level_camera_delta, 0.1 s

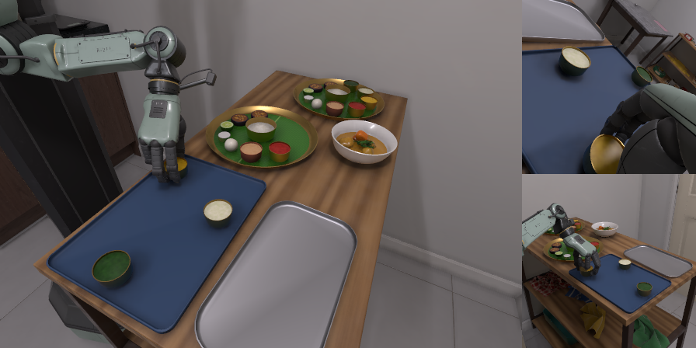R -187 426 511, 0 100 0, -6 0 -100, 51, tips 19 19 148, 31 90 150, 8 90 150, -13 48 79. Base. Camera 456, 2 65 76, 100 -4 0

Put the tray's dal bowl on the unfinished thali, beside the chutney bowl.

R500500500500500500484t501511499i500496499m500496499r500500496 B500500500
